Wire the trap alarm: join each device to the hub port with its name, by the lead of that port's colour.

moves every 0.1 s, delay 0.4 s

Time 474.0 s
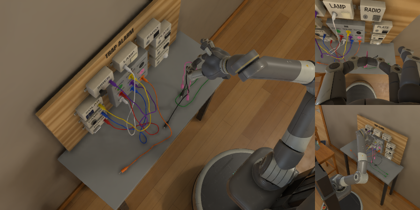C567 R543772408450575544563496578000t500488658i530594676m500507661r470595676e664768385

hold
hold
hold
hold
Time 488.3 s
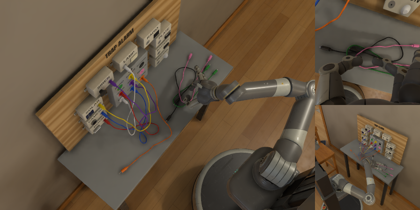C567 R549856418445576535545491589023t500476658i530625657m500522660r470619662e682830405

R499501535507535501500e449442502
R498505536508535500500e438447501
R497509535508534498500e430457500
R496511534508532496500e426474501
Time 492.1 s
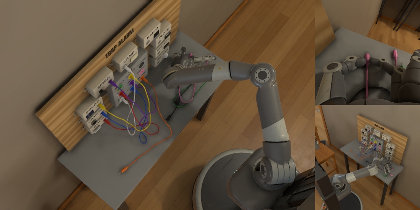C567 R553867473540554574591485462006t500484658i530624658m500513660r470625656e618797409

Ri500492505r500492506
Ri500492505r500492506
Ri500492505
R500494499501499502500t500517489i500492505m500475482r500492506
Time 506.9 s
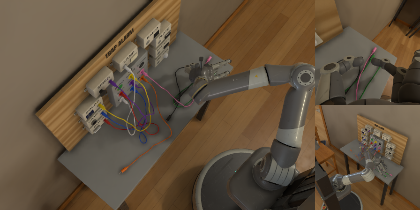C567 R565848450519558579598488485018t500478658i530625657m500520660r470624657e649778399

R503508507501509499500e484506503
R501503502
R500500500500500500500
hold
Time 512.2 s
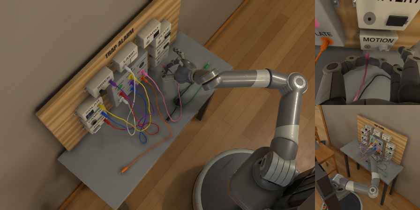C567 R521851447436557552563500578005t500484659i530594676m500512661r470595677e663829413

Ri500513493r500515492
Ri500517491r500517491
Ri500517491r500517490
Ri500517489r500516489
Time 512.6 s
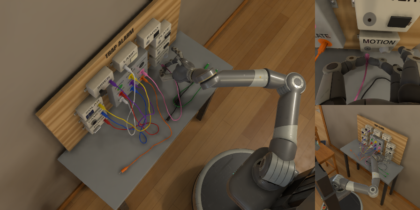C567 R520851448436557552563500578005t500484659i530593677m500512661r470593677e661830414

Ri500515489r500515489
Ri500513490
Ri500509493r500508494
Rr500506495
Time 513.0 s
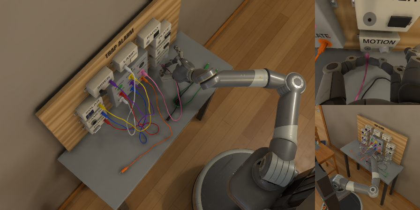C567 R520851448436557552563500577005t500484659i530609669m500512661r470609668e661830414

hold
hold
R499500501498500498500
R498499502497500496500
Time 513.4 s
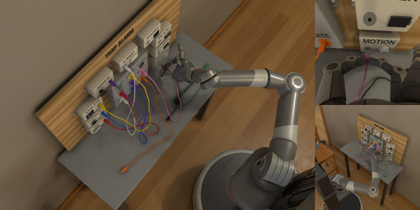C567 R520851448436557552563500577005t500484659i530625657m500512661r470625657e661830414

R497498503498500497500
R497499503
R497500502
R497500502
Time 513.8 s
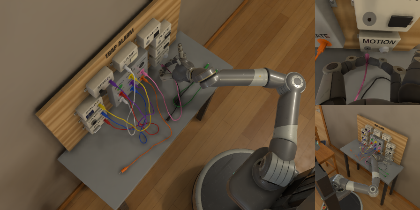C567 R519851449437559551563500577005t500484659i530626656m500512661r470624658e660829414

R497500503
R498500503
hold
hold
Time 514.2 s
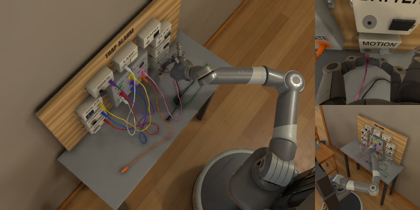C567 R518851450438561550563500578005t500484659i530626656m500512661r470624658e658826414

hold
hold
hold
R499500501
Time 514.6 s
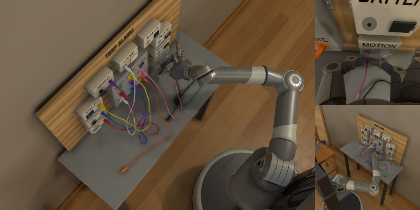C567 R517851450438561550563500578005t500484659i530626656m500512661r470624658e657826415

R497500502
R496500503
R496500503
R497500503
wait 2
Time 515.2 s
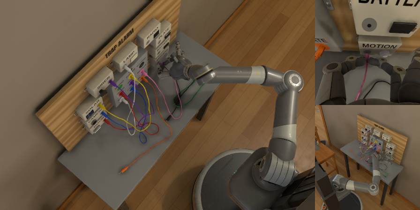C567 R517851451438561550563500578005t500484659i530626656m500512661r470624658e657826415

R498500502
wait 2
R499500501t500506497m500490495r500502498
R500500500t500501500m500499500r500501500e501503500
Rt500498500m500501500e501503500
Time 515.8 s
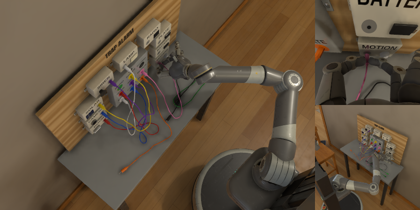C567 R516851451438561550563500578005t500484658i530626656m500512661r470624658e656826415

Rt500497500m500503500
R500500499t500495500m500505500
Rt500493500m500509500
R503500497t500495499m500507499
R506501496501500502500i500499501m500504499
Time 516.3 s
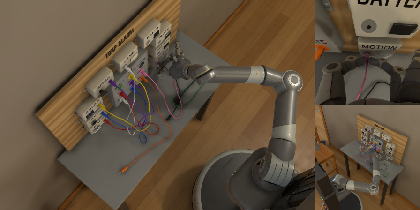C567 R516851451438560550563500578006t500483659i530626656m500513661r470624658e656826415

R507504495505500506500e514522498
R507507494508500509500e519535497
R505508494509500512500
R503508496509500512500
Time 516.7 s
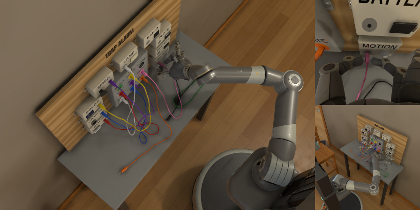C567 R517851450438560551563500577021t500477658i530626656m500521660r470624657e657826415

R501504498506500508500
hold
hold
hold
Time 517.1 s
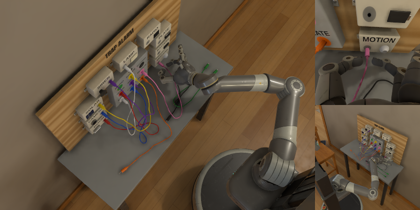C567 R520853448431545556563500577022t500476658i530625657m500521660r470624657e664839413

hold
R500499500501499500500t500506500m500495500
R501498500
R501498500t500506500m500495500
Rm500495500
Rt500503500m500495500
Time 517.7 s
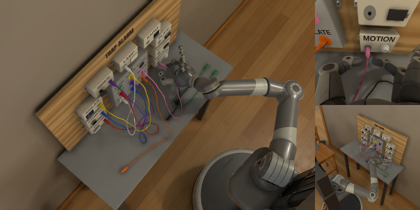C567 R520854448429539558563501577022t500476658i530625657m500521660r470624657e666846412

Rt500503500m500495500
Rt500504500m500495500
R499500501t500504500m500495500
R498500502t500504500m500495500e497503500
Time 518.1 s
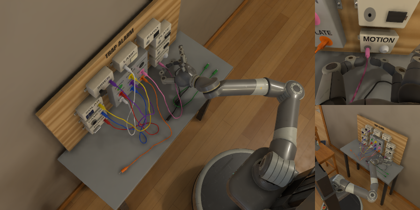C567 R520853448428539558563500578010t500482658i530625657m500515660r470624657e667846412

R496500503t500504500m500494500e495502501
R495501504t500502498m500495497e493499502
R493502506t500508495i500496503m500486491r500494505e493501502
R492500507t500513492i500493506m500478485r500493506e492501502
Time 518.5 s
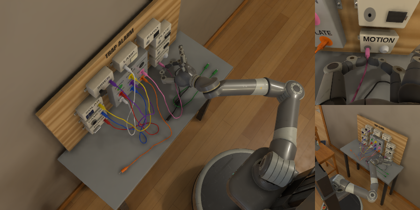C567 R520853448428539558563500578001t500486658i530625657m500510660r470624657e666846412

R491501507t500515491i500493506m500476484r500492506
R491501508i500492506r500492506
R490501509i500492506r500492506
R489501509t500514492i500492506r500492505
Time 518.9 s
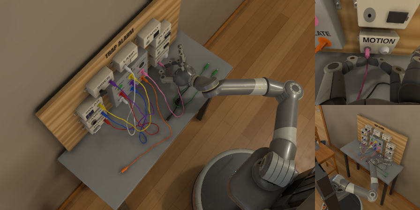C567 R519853449428539558563500578000t500486657i530624658m500510660r470623658e665846412

Ri500492505r500492505
R492501508i500492505r500492505
R494501506m500475486r500492505
R497501504i500494503r500492505
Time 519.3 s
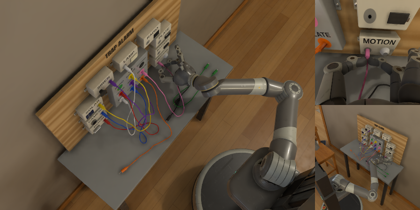C567 R518853450428539558562500578001t500487656i530614666m500511659r470613666e664846412

R499501501
R499502501
R498502501500500499500i500495502
hold
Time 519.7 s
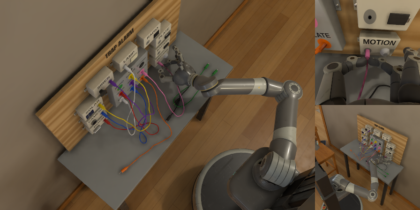C567 R518853450428538558562500578001t500486656i530605672m500511659r470603672e664846412

Ri500495502
hold
hold
R499502500t500513492i500502499m500479486r500503498
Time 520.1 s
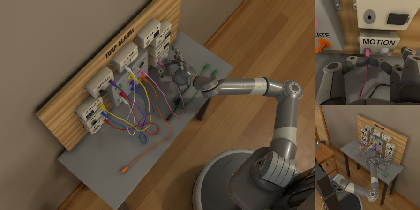C567 R518853450428538558563500578001t500486657i530599674m500510660r470598675e665846412

Rt500505496i500514493m500490493r500512492
R500502500t500495500i500522487m500504498r500520487
Rt500492500i500519488m500510500r500519488
R500501499t500491501i500516489m500512501r500516488
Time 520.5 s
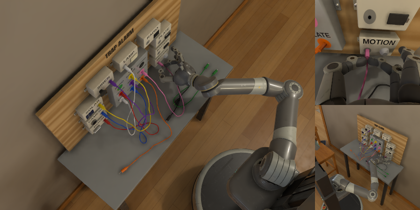C567 R518853450428539558563500578000t500486657i530595676m500510660r470598676e665845412

R502499498t500494501i500511491m500508501
R507494493t500498501m500502501e507501498
R514489488i500503497e513497496
R523486484499499499500m500499500e520487493
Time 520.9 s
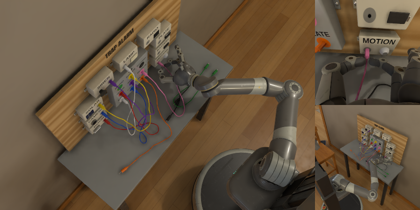C567 R518853450428539558563500578011t500481657i530616664m500515659r470618663e665846412

R529485484498498496500e529476490
R531489492495495490500e529463489
R531492501493492485500
R529495508492490483500
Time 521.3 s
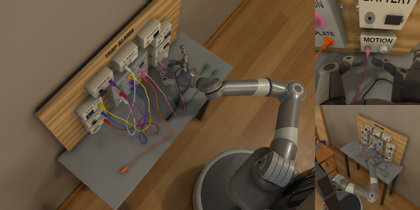C567 R523850446428539558563500578019t500478658i530624657m500520660r470624657e668845411

R525494512491489482500e506460492
R521497516491488482500e494476499
R517504518491486480500e484485506
R515513521491483478500e474486511
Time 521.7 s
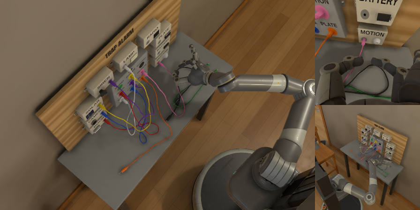C567 R536847443431554548555496583019t500478658i530624657m500520660r470625657e680831406

R512520521492481479500e469489513
R510524518494482481500e468495513
R508523513497486485500
R505518509499490489500
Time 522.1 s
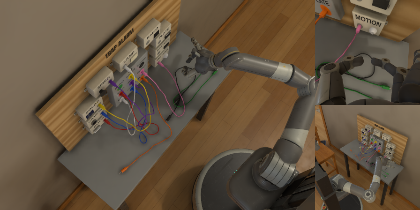C567 R546848450443577528536493593019t500478658i530624657m500520660r470625657e679819405

R503511505500494493500
hold
hold
hold
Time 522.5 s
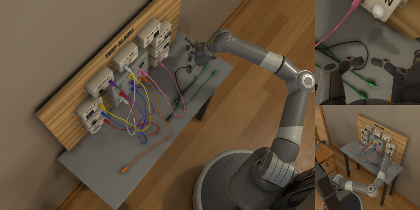C567 R550858457460591509511495599019t500478658i530624657m500520660r470625657e667817410

R500500500500500500500
hold
hold
R497506501
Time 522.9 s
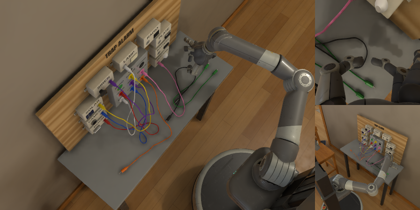C567 R551860458463593508507494600019t500478658i530624657m500520660r470625657e664816411

R494512501
R492516501
R492517500500501501500
R494516500
R496511500500500500500
R498505500
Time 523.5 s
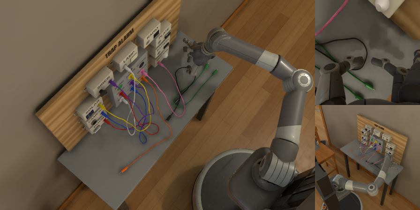C567 R549863458463593508506494600019t500478658i530624657m500520660r470625657e663818412

hold
hold
Rt500504500m500495500
hold
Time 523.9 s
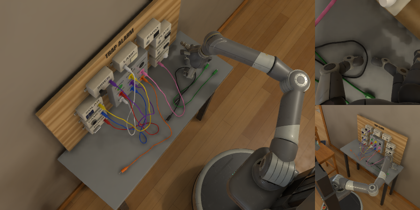C567 R547869458463592508507495600018t500478658i530624657m500520660r470625657e661821413

Rt500504500m500495500
Rt500503500m500495500
Rt500503501m500495500
Rt500503501m500495500
Rt500504500m500495500
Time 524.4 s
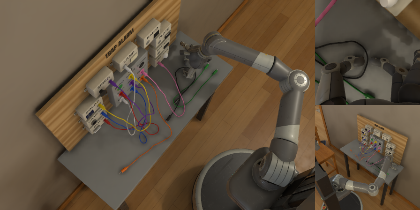C567 R546869458463593508507495600011t500481657i530624657m500516660r470625657e661821413

Rt500504500m500496500
Rt500504500m500495500
Rt500504501m500495500
Rt500504500
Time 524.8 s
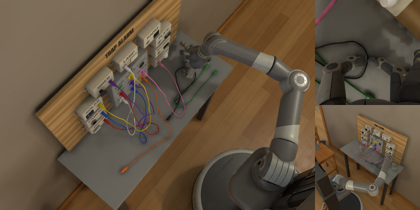C567 R546869458463593508507495600002t500484658i530624657m500510660r470625657e661821413

Rt500505500
Rm500498499
Rt500503498i500499502m500493496r500498502
Rt500506496i500496504m500488493r500493506
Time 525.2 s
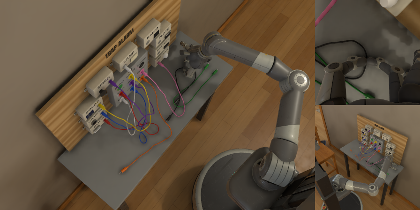C567 R546869458463592508507495600000t500487658i530624657m500507661r470625657e661821413

R502499504t500508494i500493506m500484490r500493506
R507492508i500493506r500492506
R514485514500500501500i500492506r500492506e506499498
R522482519500500502500t500507495i500492506m500486491r500492506e510501497
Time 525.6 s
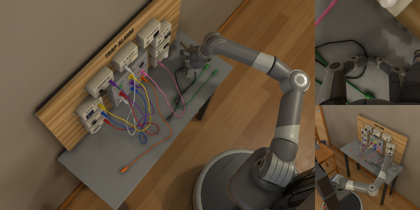C567 R547869458463592508507495600000t500489659i530624657m500507662r470624658e661821413

R528484523500500503500t500505497i500492506m500490494r500492505e514503496
R532484524500500505500t500504497i500492505m500491495r500492505e519505494
R533485525500500505500i500492505r500492505e518507494
R532485527500500505500i500493504r500492505
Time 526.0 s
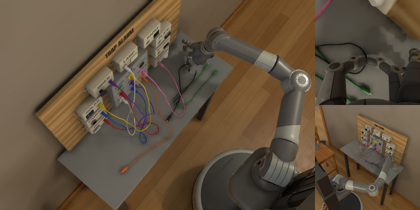C567 R551864463462592508507494600000t500488658i530615665m500506661r470615665e662820412

R530485528500500505500i500493504r500492505
R530485528501500504500i500494503m500492495r500494503
R527481525501500505500i500495502
R523474522501500506500i500496502
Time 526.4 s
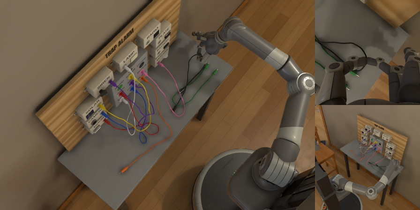C567 R564857473456589508507495600000t500488658i530605671m500506661r470605671e670822410

R516467516500500506500i500496502r500498501e497493500
R507461509500500506500r500497501e494488501
R501458504500500505500t500505497m500491495e492483501
R500456502500500505500m500492495
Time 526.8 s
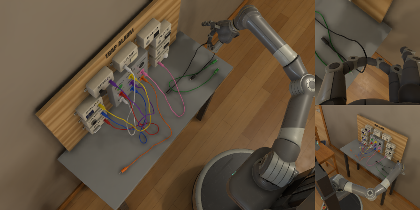C567 R577849485449585508507495600000t500488658i530598675m500506661r470597675e673823409

R498457501500500504500
R497457501500500504500
R493457499500500504500
R490458496500500504500
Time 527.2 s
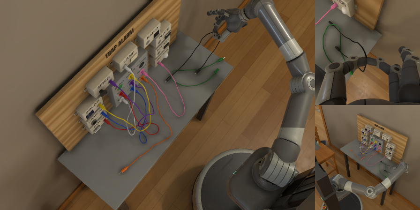C567 R580832489441581508507496600000t500488658i530595676m500506661r470594676e671818409

R487459493500500503500
R486460491501500503500
R485461490
R486460490500500502500e478479498
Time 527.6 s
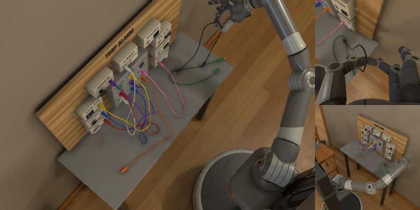C567 R577813489437577507507497600000t500488658i530595676m500506661r470594676e665808409

R486459489e473483499
R487460489e471481497
R487462489m500490494
R488464489t500506496m500489493
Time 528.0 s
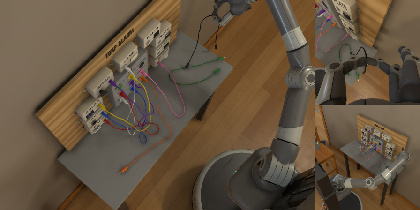C567 R571795485434575508507496600000t500488658i530595676m500506661r470594676e659798407

R490470490t500507495m500488492e473482493
R492478492t500506496i500499500m500489493
R495488496t500505497m500490494
R498494498m500492495
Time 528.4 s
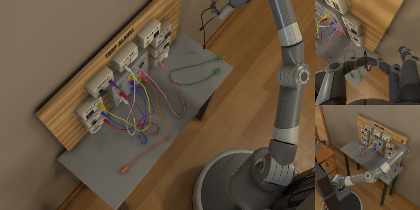C567 R566778480433574507507497600000t500488658i530595676m500506661r470594676e646789405

hold
hold
hold
hold
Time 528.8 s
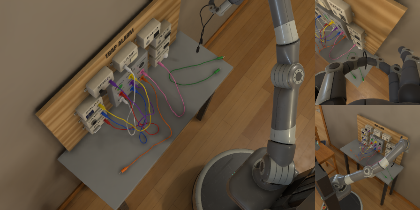C567 R563769477433574507507497600000t500488658i530594677m500506661r470594676e637782402

hold
hold
hold
hold
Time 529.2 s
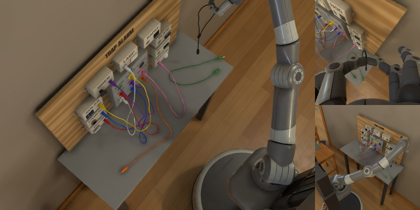C567 R563769477433574507507497600000t500488658i530594677m500506661r470594676e637782402

hold
hold
hold
hold
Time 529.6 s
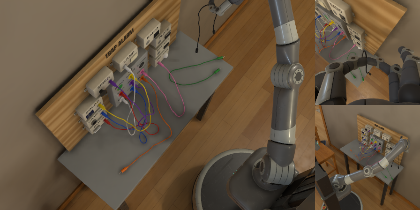C567 R563769477433574507507497600000t500488658i530594677m500506661r470594676e637782402

hold
hold
hold
hold
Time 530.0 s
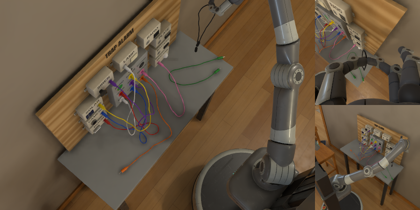C567 R563769477433574507507497600000t500488658i530594677m500506661r470594676e637782402

hold
hold
hold
hold
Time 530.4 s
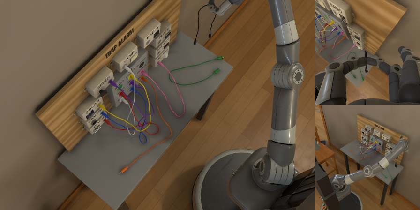C567 R563769477433574507507497600000t500488658i530594677m500506661r470594676e637782402

hold
hold
hold
hold
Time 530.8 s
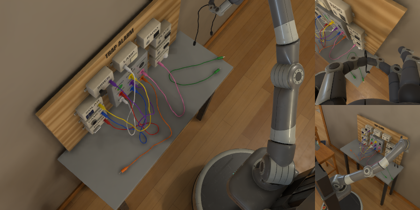C567 R563769477433574507507497600000t500488658i530594677m500506661r470594676e637782402

hold
hold
hold
hold
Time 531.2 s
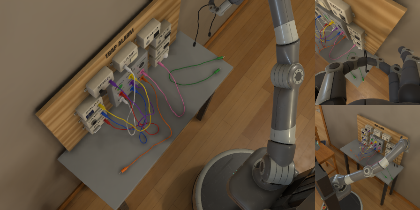C567 R563769477433574507507497600000t500488658i530594677m500506661r470594676e637782402

hold
hold
hold
hold
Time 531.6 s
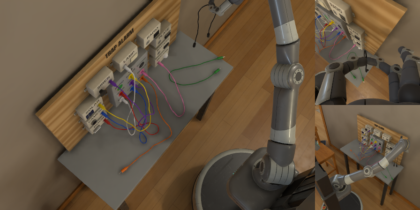C567 R563769477433574507507497600000t500488658i530594677m500506661r470594676e637782402

hold
hold
hold
hold
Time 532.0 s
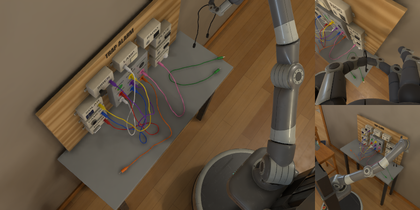C567 R563769477433574507507497600000t500488658i530594677m500506661r470594676e637782402

hold
hold
hold
hold
